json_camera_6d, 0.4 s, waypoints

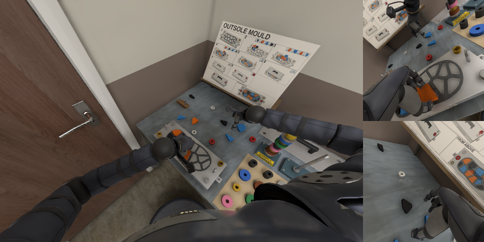R 298 2 727, -8 58 81, 28 -77 57, 51, tips 15 1 125, 15 92 125, 7 44 74, -10 41 66, -22 40 59. L 23 150 600, 1 60 80, -66 60 -45, 26, tips 15 -18 124, 15 -73 126, 6 -44 65, -10 -42 57, -22 -41 52. Base. Head -14 52. Camera 630, 0 -61 -79
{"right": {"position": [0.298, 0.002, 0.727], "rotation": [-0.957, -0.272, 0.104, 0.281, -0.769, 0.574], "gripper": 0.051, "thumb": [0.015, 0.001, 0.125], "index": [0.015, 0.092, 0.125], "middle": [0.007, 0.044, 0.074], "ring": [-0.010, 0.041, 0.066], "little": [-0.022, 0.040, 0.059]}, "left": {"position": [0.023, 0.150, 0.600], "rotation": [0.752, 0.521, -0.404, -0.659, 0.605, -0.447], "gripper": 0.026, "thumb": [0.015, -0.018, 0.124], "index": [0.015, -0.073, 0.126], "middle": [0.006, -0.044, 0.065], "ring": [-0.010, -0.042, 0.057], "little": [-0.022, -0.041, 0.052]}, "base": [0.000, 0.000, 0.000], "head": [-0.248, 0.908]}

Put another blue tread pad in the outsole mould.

{"right": {"position": [0.353, 0.016, 0.729], "rotation": [-0.799, -0.480, 0.361, 0.601, -0.643, 0.475], "gripper": 0.051, "thumb": [0.016, 0.001, 0.125], "index": [0.015, 0.092, 0.125], "middle": [0.007, 0.044, 0.074], "ring": [-0.010, 0.040, 0.066], "little": [-0.021, 0.040, 0.058]}, "left": {"position": [0.024, 0.150, 0.600], "rotation": [0.752, 0.521, -0.404, -0.659, 0.605, -0.447], "gripper": 0.011, "thumb": [0.016, -0.025, 0.123], "index": [0.016, -0.065, 0.125], "middle": [0.006, -0.044, 0.065], "ring": [-0.010, -0.043, 0.057], "little": [-0.021, -0.041, 0.052]}, "base": [0.000, 0.000, 0.000], "head": [-0.247, 0.908]}
